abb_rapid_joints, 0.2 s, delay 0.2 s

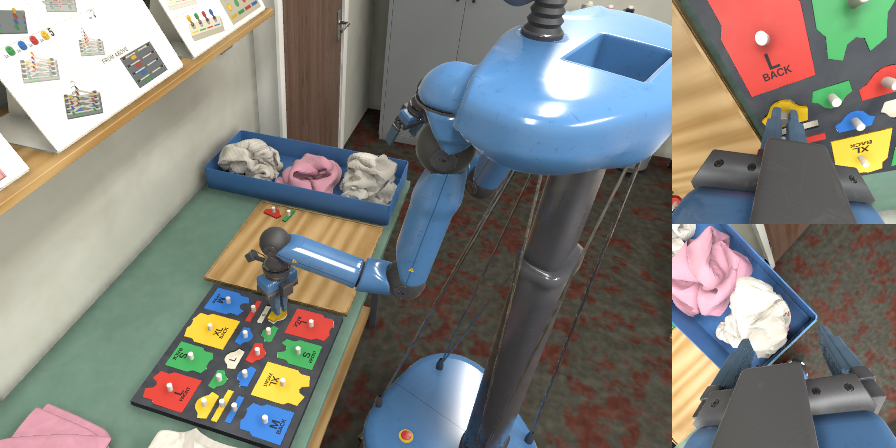R joints 12 10 125 0 -110 0, 517 -308 227, 41 -9 -91, -21 -98 0, 94. L joints 28 1 105 0 -105 144, 394 386 43, 0 0 -100, 12 99 0, 11. Torso joints 717. Base. Camera -355 1058 1105, 51 -60 -62, -75 -66 2
T_ROB_R: MoveAbsJ [12.0,10.4,124.7,0.1,-110.1,0.0], vmax, fine, tool0;
T_ROB_R: g_MoveTo 94.0;
T_ROB_L: MoveAbsJ [28.5,0.6,104.6,0.1,-105.3,144.4], vmax, fine, tool0;
T_ROB_L: g_MoveTo 11.0;
Set_torso [716.9];
Set_base [0.0,0.0,0.0];

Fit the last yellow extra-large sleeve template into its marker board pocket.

T_ROB_L: MoveAbsJ [28.5,0.5,103.2,0.1,-103.8,144.4], vmax, fine, tool0;
T_ROB_L: g_MoveTo 28.0;
